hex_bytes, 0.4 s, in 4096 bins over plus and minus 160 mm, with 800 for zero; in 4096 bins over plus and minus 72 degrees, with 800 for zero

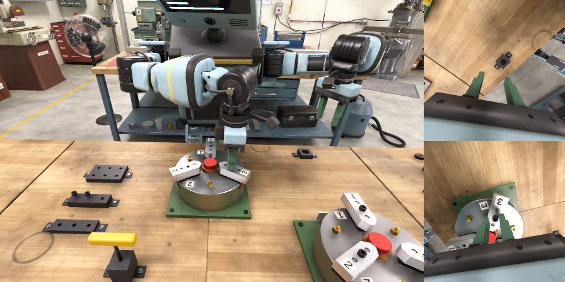R 57 355 449, 0 100 0, -6 0 -100, 22. L 374 309 625, 0 100 0, -48 0 88, 44. Base. Camera 480, 1 54 84, 100 -2 0

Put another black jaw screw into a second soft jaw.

6E98286B78018006EEBEF8008008008008008009A2800800800
